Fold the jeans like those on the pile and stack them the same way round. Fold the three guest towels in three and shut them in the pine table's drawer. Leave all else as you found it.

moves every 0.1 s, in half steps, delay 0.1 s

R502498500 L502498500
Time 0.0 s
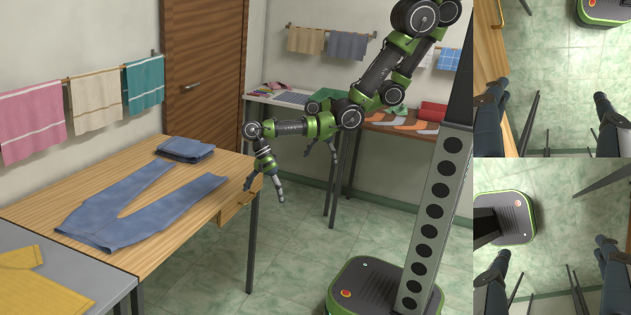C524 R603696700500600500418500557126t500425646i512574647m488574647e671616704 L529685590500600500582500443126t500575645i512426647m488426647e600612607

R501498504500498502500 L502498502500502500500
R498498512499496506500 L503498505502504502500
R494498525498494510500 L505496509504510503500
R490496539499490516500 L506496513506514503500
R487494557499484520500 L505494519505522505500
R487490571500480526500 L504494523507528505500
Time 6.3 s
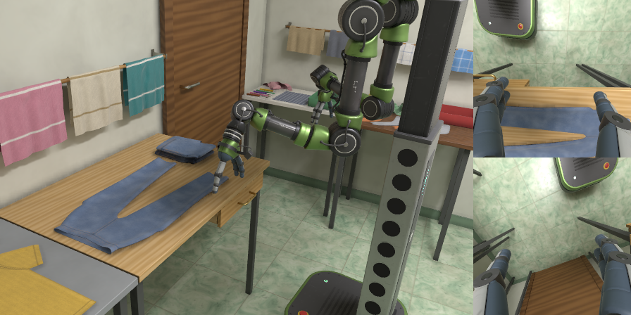C524 R607664748500600499429499429126t500425646i512574647m488574647e647623668 L493663566500600500447500415126t500575645i512426647m488426647e590623574

B531566507
B531566507
B531566507
B530566507
B530565507
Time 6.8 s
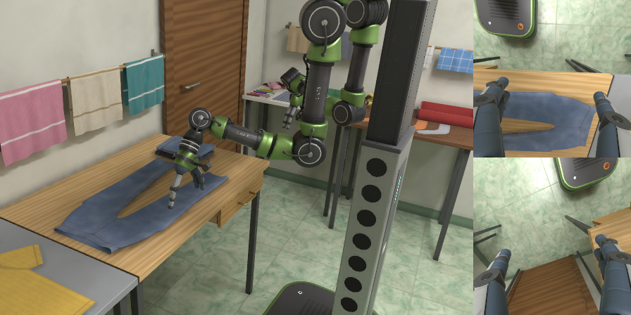C524 R570664725500600499431500428126t500425646i512574647m488574647e612623647 L461663540500600500449500414126t500575645i512426647m488426647e558623551

B529564507
B529562507
B527560506
B526557506
B525553505
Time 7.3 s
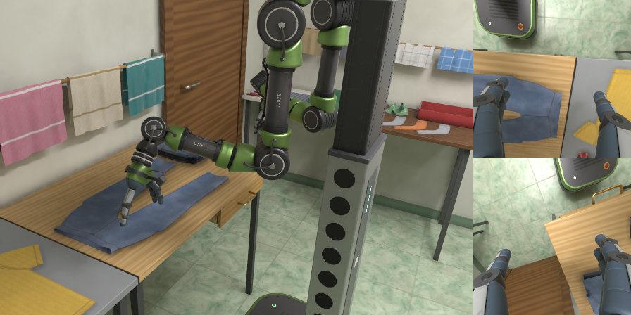C524 R536663703500600500433500426126t500425646i512574647m488574647e580623625 L431663515500600501451500413126t500575645i512426647m488426647e528623529

B524550505
B521546505
B519542505
B517537504
B516533503
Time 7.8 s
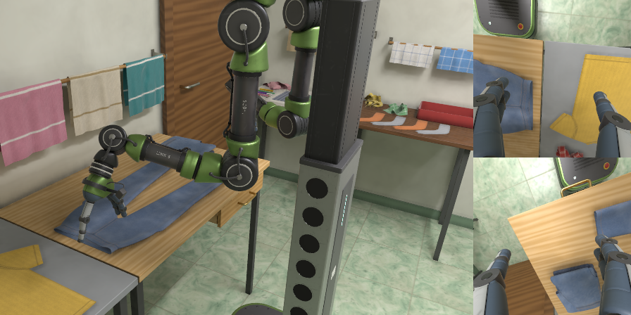C524 R511663686500600500434500425126t500425646i512574647m488574647e555623608 L409663496500600501453501412126t500575645i512426647m488426647e505623511

B513528503
B511523503
B508517502
B505511501
B503506500
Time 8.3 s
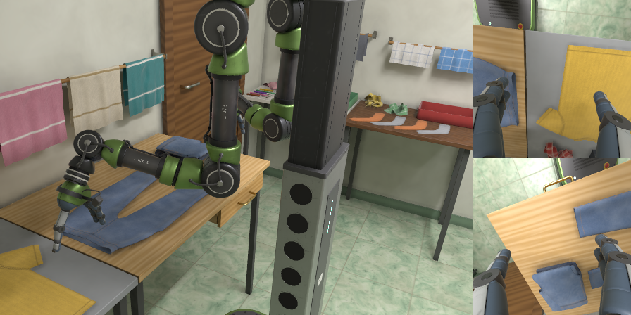C524 R498663677500600500435500424126t500425646i512574647m488574647e542623599 L398664486500600501454501411126t500575645i512426647m488426647e492623501

hold
hold
hold
hold
hold
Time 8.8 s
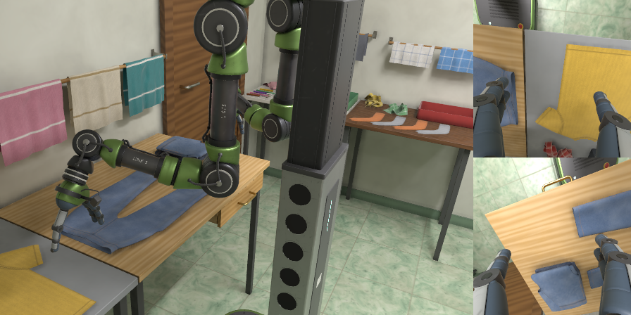C524 R498664677500600499435499424126t500425646i512574647m488574647e540623598 L398663486500600500454500411126t500575645i512426647m488426647e491623500

hold
E492498
E469491
E436482
E404473
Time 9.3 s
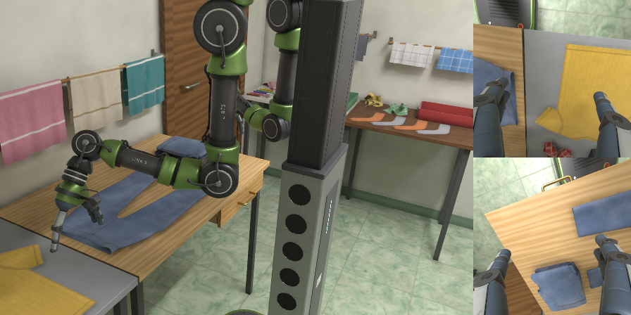C524 R497663676500600500435500424126t500425646i512574647m488574647e540623598 L398663486500600500454500411126t500575645i512426647m488426647e491623500

E383467
E378466
E391469
E421478
hold
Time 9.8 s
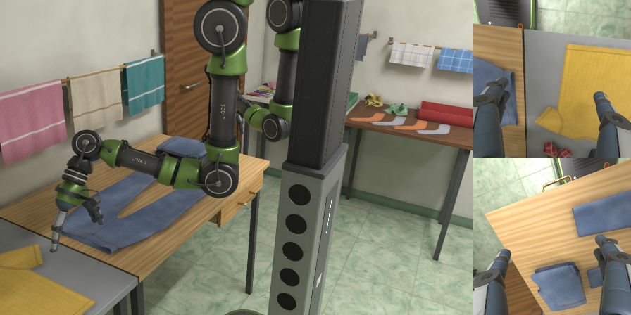C524 R497663676500600499435500424126t500425646i512574647m488574647e540623598 L398663486500600500454500411126t500575645i512426647m488426647e491623500

hold
hold
hold
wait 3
R502502499 L502502499
R502514499e500514500 L502514499e500514500
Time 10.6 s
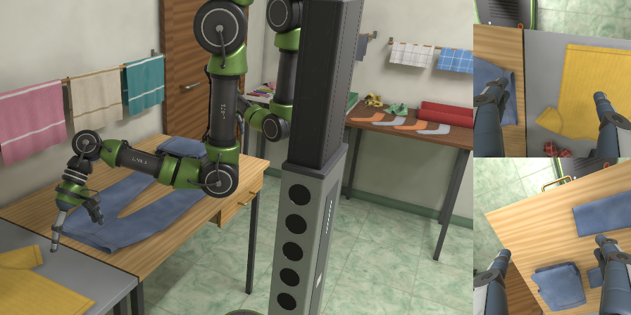C524 R497663676500600499435500424126t500425646i512574647m488574647e540623598 L398663486500600500454500411126t500575645i512426647m488426647e491623500

R502530499e500532500 L502530499e500532500
R502550499e500548500 L502550499e500548500
R502564499e500556500 L502564499e500556500
R502566499e500558500 L502566499e500558500
R502562499e500558500 L502562499e500558500
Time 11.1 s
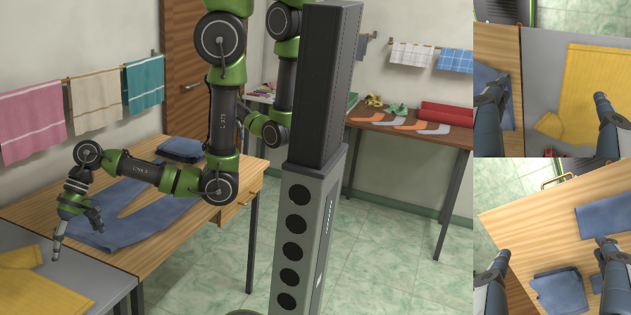C524 R497672676500600499435500424126t500425646i512574647m488574647e540628598 L398672486500600500454500411126t500575645i512426647m488426647e491628500

R502558499e500558500 L502558499e500558500
R502558499e500558500 L502556499e500558500
R502554499e500558500 L502554499e500558500
R502542499e499558503 L502542499e497558499
R502526499 L502526499
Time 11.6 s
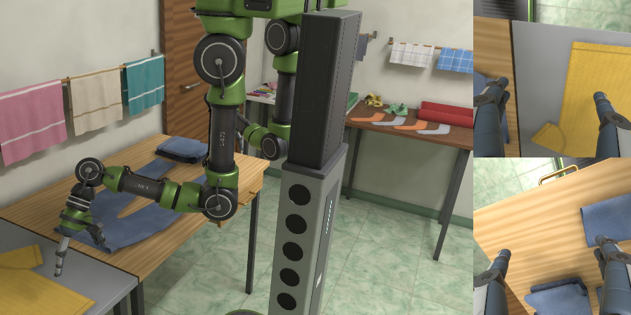C524 R497684676500600499435500424126t500425646i512574647m488574647e540640598 L398683486500600500454500411126t500575645i512426647m488426647e491640500

hold
hold
R502500499
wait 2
R492496497500496500500t500508500i500492500m500492500 L497498508500502500500t500491500i500509500m500509500
R480492497500492500500t500512500i500488500m500488500 L493494517500506500500t500488500i500512500m500512500
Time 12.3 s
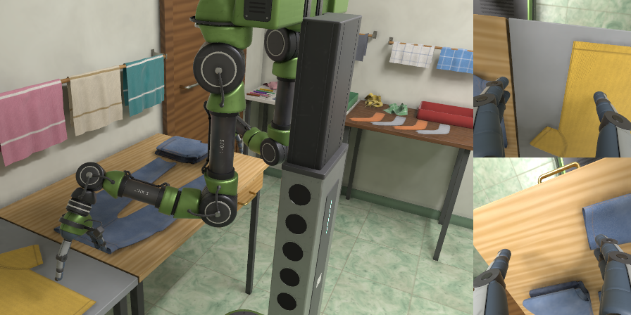C524 R497686676500600499435500424126t500425646i512574647m488574647e540645598 L398686486500600500454500411126t500575645i512426647m488426647e491645500

R463486494500484500500t500511500i500489500m500489500 L485490532500512500500t500489500i500511500m500511500
R447482494500478500500t500510499i500490499m500490499 L478486545500518500500t500489499i500511499m500511499
R427478493500470500500t500511500i500489500m500489500 L470484563500526500500t500489500i500511500m500511500
R411476494500464500500t500511500i500489500m500489500 L463484576500530500500t500489500i500511500m500511500
R400476494501460502500t500512500i500488500m500488500 L459486587500534500500t500488500i500512500m500512500
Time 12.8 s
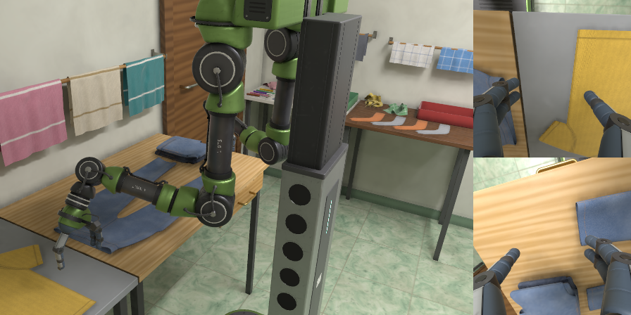C524 R490683676500600500444500417098t500442646i512557647m488557647e538645600 L394684493500600500446500416097t500558646i512444647m488444647e488645500

R396478496501456502500t500511500i500489500m500489500 L456486593500536500500t500488500i500512500m500512500
R394482496501454502500t500511500i500489500m500489500 L456488597501538502500t500489500i500512500m500512500
R394486499500452500500t500511500i500488500m500488500 L456490597503538501500t500488500i500512500m500512500
R393490502500452500500t500512500i500488500m500488500 L457494599503540501500t500488500i500512500m500512500
R394492504499452503500t500512500i500488500m500488500 L457496599500540500500t500488500i500512500m500512500
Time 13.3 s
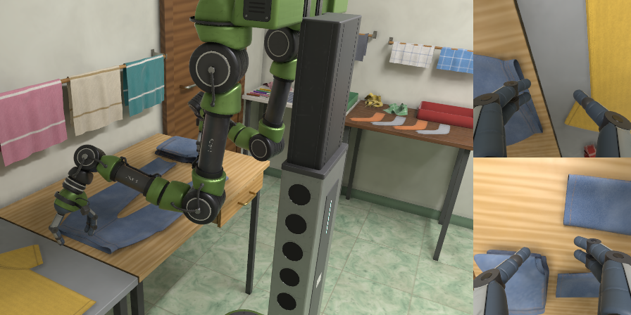C524 R469680675501600500471500404064t500459646i512540647m488540647e529644606 L386682511500600500427500431062t500541646i512461647m488461647e480645502

R395494507499452503500t500501500i500499500m500499500 L459496598500540500500t500497500i500503500m500503500
R399496510499452503500t500509498i500493499m500493499 L461498597500540500500t500488497i500510498m500510498
R404498514501452502500t500504500i500496500m500496500 L462502596501540502500t500497499i500502499m500502499
R409500516501452502500t500508499i500494499m500494499 L463508594503540501500t500487497i500510498m500510498
R414508518501452502500t500517495i500486497m500486497 L466514590503538501500t500501501i500500501m500500501
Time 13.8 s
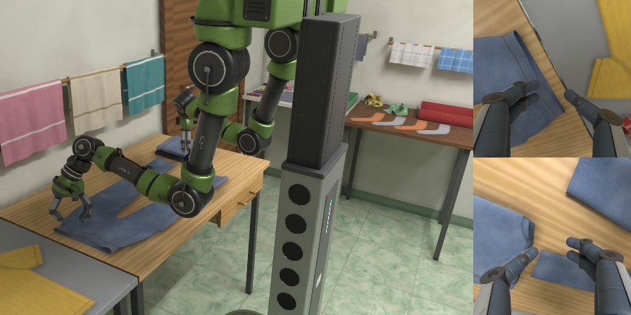C524 R448679677501600499504499400041t500471645i512529647m488529647e518641612 L377681530500600499411500454035t500526644i512474646m488474646e471643507

R417516518501452502500t500505499i500496499m500496499 L468518586503538501500t500494499i500505500m500505500
R420528519501452502500t500496501i500502501m500502501 L469524584501538502500t500505502i500497501m500497501
R421536521501452502500t500491503 L471530583500538500500
R423542522501454502500i500504501m500504501 L471534583500536500500
R426546523499454503500 L472534580500534500500
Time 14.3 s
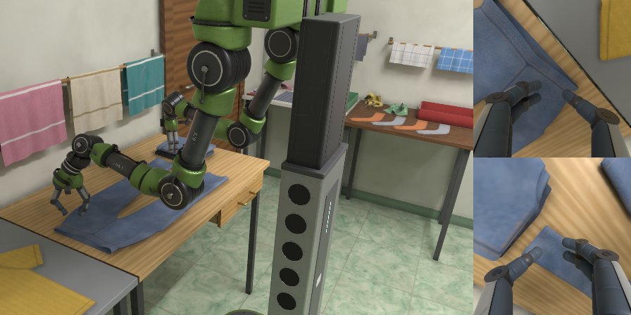C524 R431683681501600500536500407033t500475645i512525646m488525646e509637618 L370686548500600500402500479033t500525645i512475646m488475646e464641513

R435546523499458503500 L477534573503532501500
R445542520501464502500 L481530562503528501500
R460532514501474502500 L487524548503522501500
R472522510501482502500 L490516532501516502500
R485512506501488502500 L496508518
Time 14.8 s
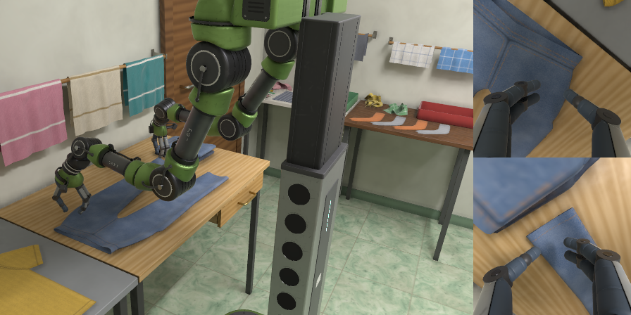C524 R418692685501600500560499420036t500473645i512526647m488526647e501632623 L365692562500600500400500500036t500527646i512474646m488474646e457637518

hold
hold
hold
hold
R503506496 L502506499
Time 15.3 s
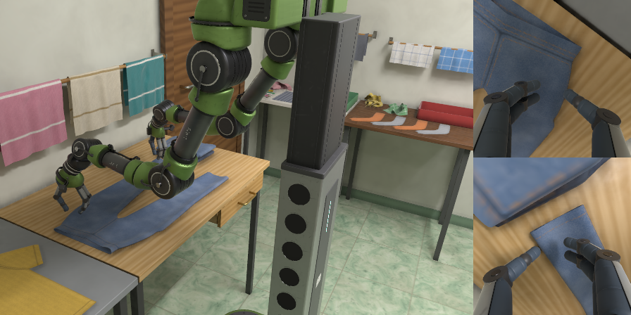C524 R416694686500600500564500423036t500473645i512526647m488526647e499631625 L364693565500600500400500504036t500527646i512474646m488474646e457637519

R503512494 L504514498
R503520489 L504522498
R504524487 L505526497
R504524487 L504526495
R503522489 L504522495
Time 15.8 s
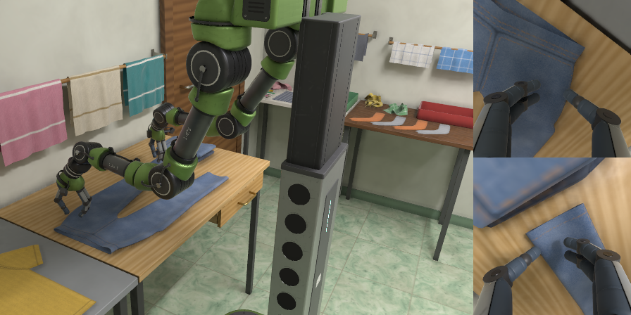C524 R416697685500600500564500423036t500473645i512526647m488526647e500631624 L365697565500600500400500504036t500527646i512474646m488474646e457637519

R503514492
L504508498
hold
hold
L502498499
